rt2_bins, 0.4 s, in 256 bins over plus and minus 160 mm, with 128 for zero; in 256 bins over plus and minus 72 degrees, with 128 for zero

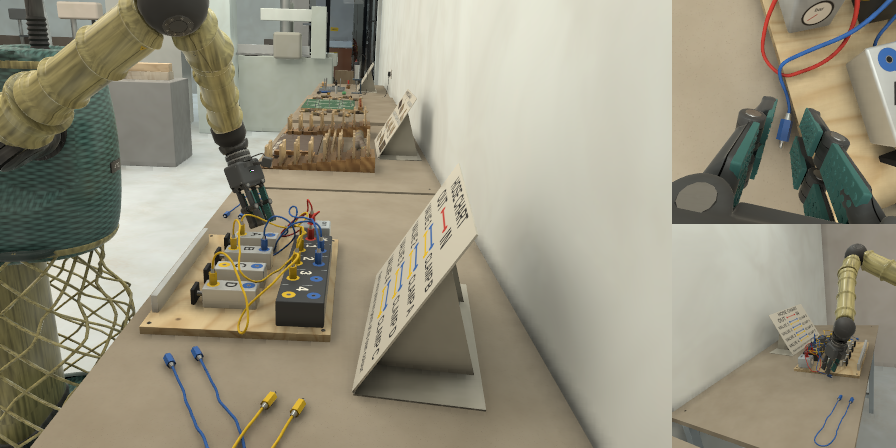R 578 -64 56, 37 -24 -90, -55 -83 0, 26. Base. Camera 747 -1374 501, 2 94 -33, 100 -1 3

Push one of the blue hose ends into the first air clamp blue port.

0 127 129 113 124 123 130 196 128 128 128
